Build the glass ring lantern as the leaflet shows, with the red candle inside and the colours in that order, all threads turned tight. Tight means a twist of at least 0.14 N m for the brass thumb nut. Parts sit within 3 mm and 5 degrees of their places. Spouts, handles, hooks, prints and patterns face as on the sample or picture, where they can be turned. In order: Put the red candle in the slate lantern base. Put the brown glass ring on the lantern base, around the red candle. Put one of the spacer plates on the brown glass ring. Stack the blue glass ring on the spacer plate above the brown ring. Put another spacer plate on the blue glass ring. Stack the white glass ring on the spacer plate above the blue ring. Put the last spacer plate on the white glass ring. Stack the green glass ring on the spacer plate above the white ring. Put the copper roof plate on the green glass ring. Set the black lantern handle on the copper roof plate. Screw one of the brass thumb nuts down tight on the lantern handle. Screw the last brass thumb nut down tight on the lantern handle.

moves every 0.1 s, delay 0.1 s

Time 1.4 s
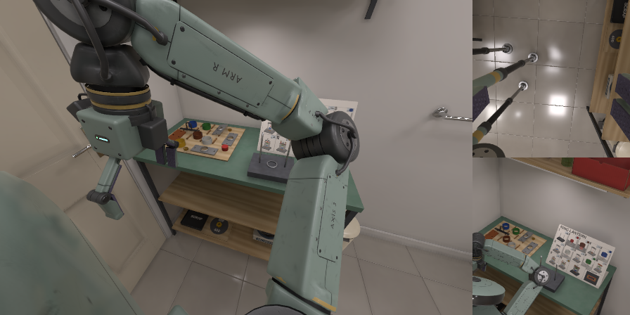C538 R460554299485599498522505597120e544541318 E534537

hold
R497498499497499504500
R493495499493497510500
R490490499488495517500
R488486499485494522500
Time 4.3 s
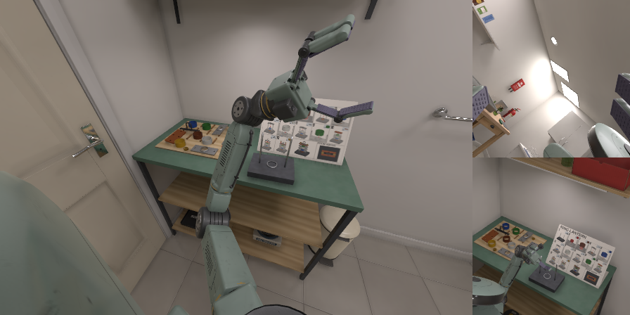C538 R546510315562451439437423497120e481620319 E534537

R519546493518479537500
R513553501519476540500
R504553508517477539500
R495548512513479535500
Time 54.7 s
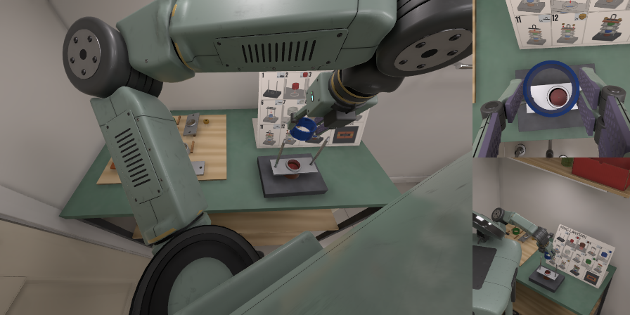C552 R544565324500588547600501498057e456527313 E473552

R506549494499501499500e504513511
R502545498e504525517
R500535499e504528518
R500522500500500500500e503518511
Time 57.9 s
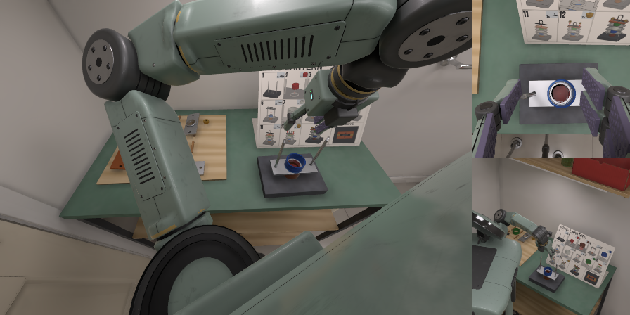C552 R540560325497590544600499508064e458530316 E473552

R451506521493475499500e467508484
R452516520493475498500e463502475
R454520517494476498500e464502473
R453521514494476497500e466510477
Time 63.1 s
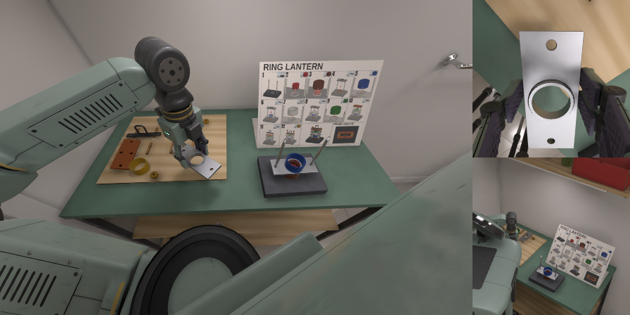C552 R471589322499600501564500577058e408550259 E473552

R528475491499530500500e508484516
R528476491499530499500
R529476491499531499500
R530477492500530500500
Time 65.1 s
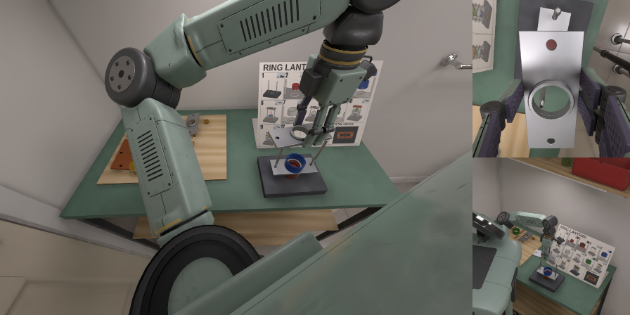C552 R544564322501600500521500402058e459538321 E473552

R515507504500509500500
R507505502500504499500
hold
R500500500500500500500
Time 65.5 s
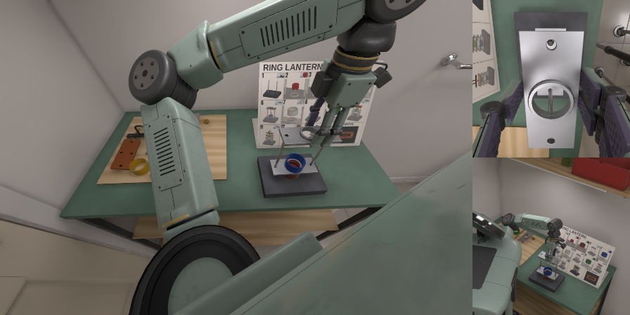C552 R550566323501600500508499400058e466540325 E473552

hold
hold
R500501500
R500503500501500500500
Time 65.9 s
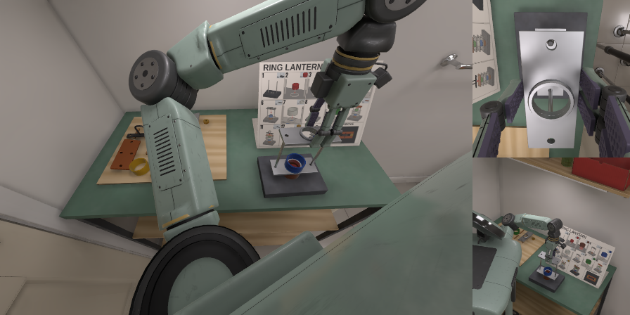C552 R550566323501600500508500400058e466540325 E473552

R500504500
R499505500
R499505500
R500505500
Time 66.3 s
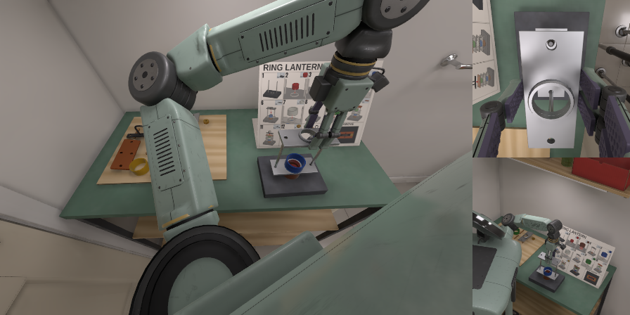C552 R550569323501600501508501400058e465541325 E473552

R500505501
R500505501
R500505500
R500505500
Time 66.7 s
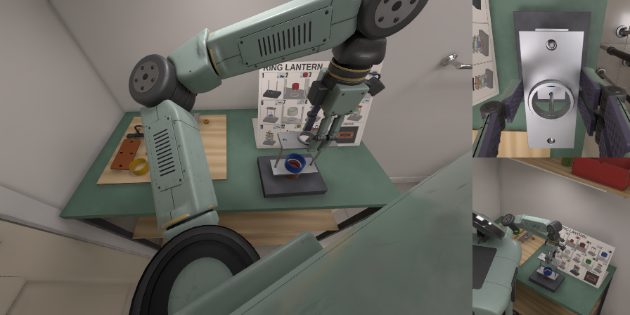C552 R550571323501600501508500400058e465542326 E473552

R500504500
hold
hold
hold
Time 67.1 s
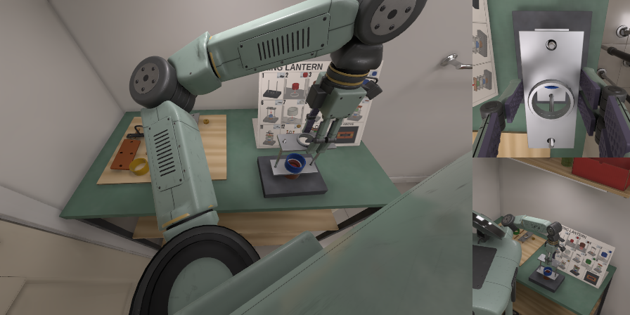C552 R550572323501600501508501400058e465543326 E473552

R500511500
R500524500
R500533500
R500534500
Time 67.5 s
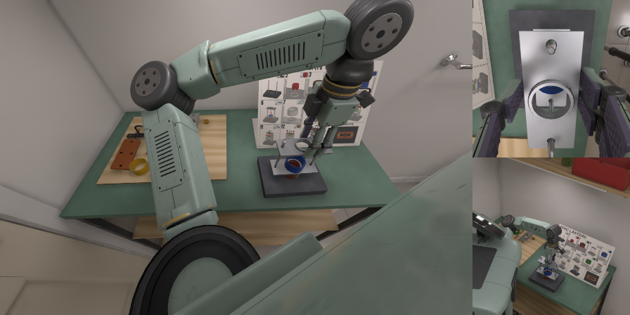C552 R550579323501600501508501400058e464545326 E473552

R500529499e493507500
R500522499e493497496
R499515500e493494495
R499509500e497499498
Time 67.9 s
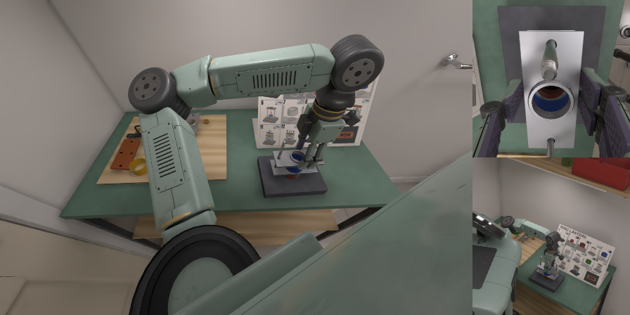C552 R550591323501600501508500400058e461548327 E473552

R500503500
hold
hold
R500501500500500500510
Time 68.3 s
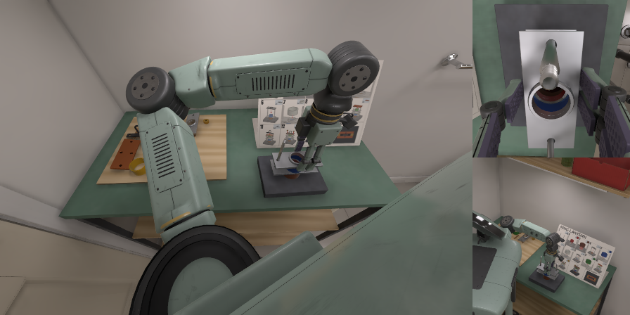C552 R550592323501600500508500400058e460547326 E473552

hold
hold
hold
hold
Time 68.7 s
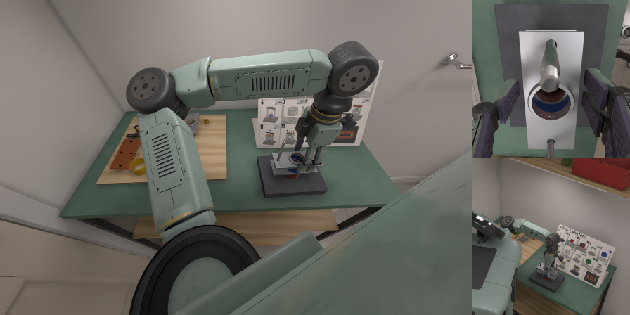C552 R550592323501600500508500400068e460548326 E473552

hold
R500495500
R499486500
R490477499500498500500
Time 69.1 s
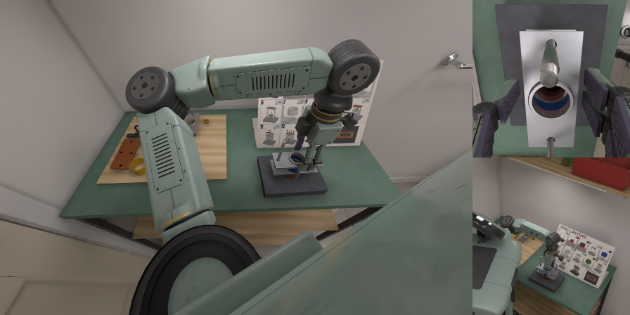C552 R550591323501600500508500400068e460547326 E473552

R476472498501494499500
R463476497501489497500
R454486495501483495500
R450496495501479495500
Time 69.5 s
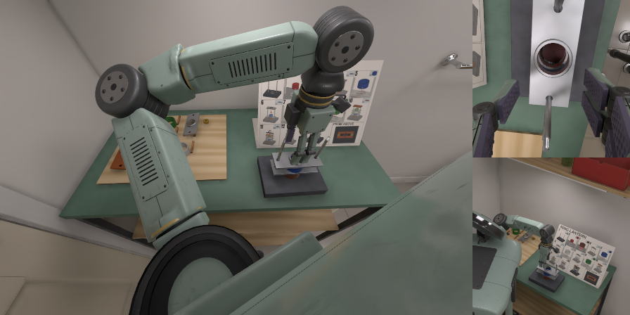C552 R539580322504600502519501402068e452544320 E473552

R447502495501478495500
R446505496501478495500
R446507499502478495500e448511443
R448508502503478496500e454509439
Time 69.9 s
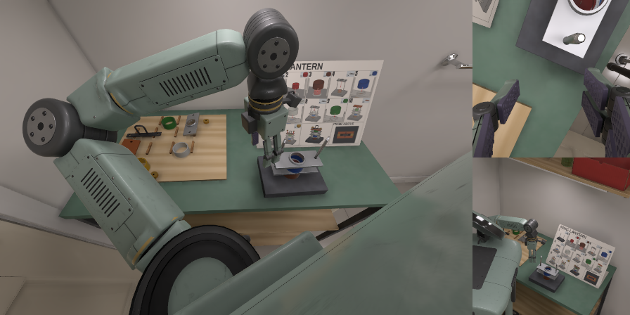C552 R516581320511599507549500413068e428549303 E473552

R447507505503478496500
R447507508503478496500
R449507512504478497500
R450507516504478497500
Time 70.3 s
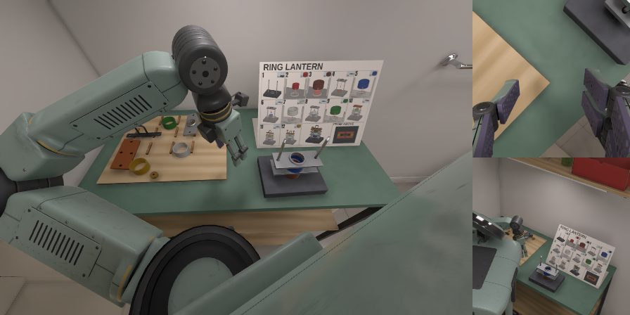C552 R494584323514598516575500434068e411557278 E473552

R450507519504478497500
R451508522505478498500
R452508525506477499500
R454507526506478499500
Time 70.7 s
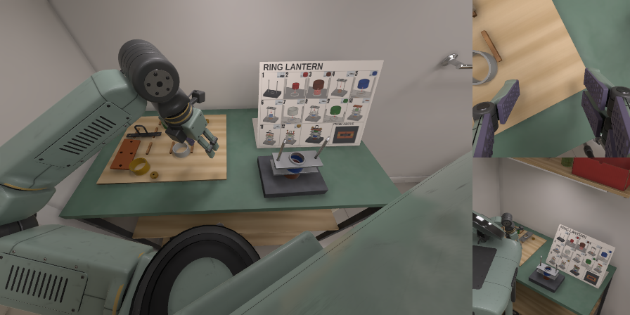C552 R473587331512596527592500461068e405565260 E473552

R454508527506478499500
R457510525505480499500
R464511521504484500500
R475510515503489501500
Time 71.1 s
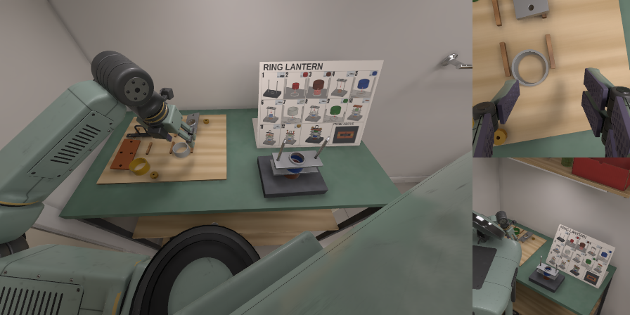C552 R454591341504593536600499491068e404569252 E473552

R487509509502495501500e499508498
R495507504e500507501
hold
hold
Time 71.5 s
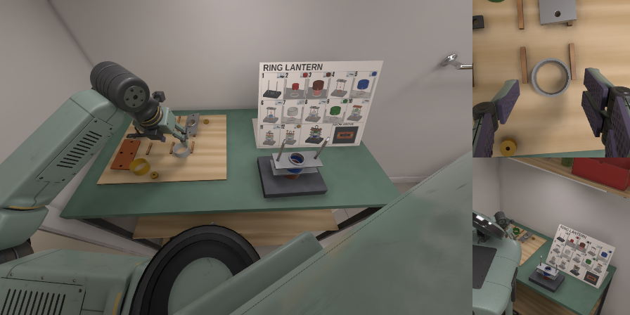C552 R448595344501592539600500498068e403573250 E473552

hold
R501512505500500500504
R501525509
R501533508
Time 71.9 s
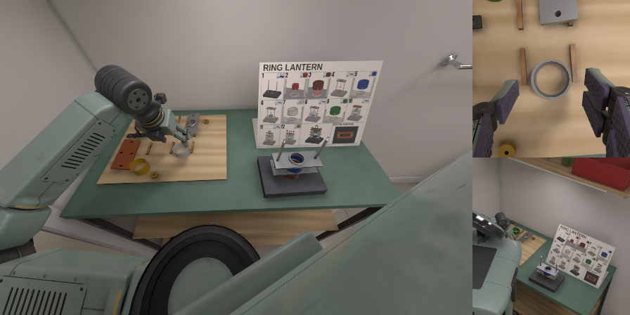C552 R449598346501592539600500498071e403574250 E473552

R500531505
R500523502
R500512500
R500506500
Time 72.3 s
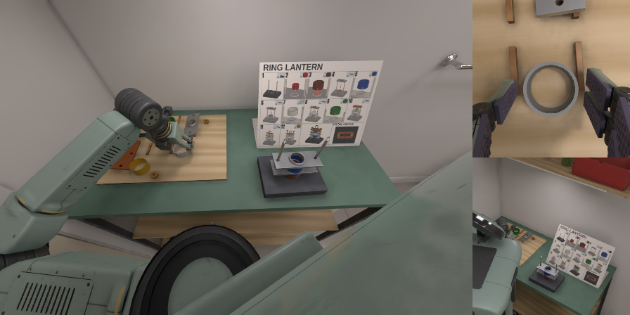C552 R449609348501592538600500498072e403580250 E473552

hold
hold
hold
R500499500500500500480
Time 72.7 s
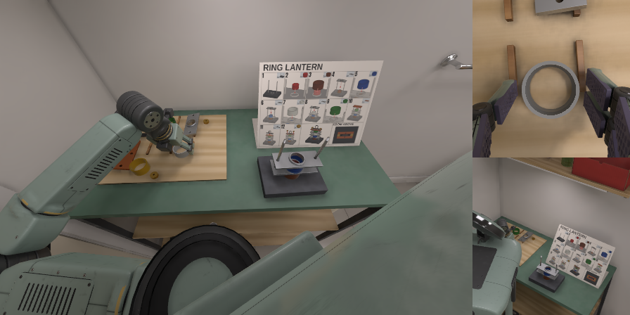C552 R449610348501592539600500498072e403581250 E473552

hold
hold
hold
hold
